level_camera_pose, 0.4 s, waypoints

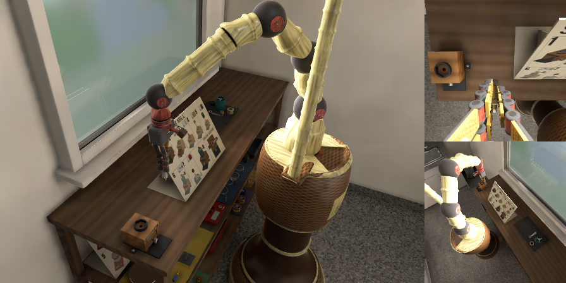R -145 762 917, 1 100 0, 38 -1 92, 6. Base. Camera 1823, 2 58 81, 100 -4 0
R464691479501600500538499592006 B500500500

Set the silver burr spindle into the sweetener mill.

R447695447500600500538500593000
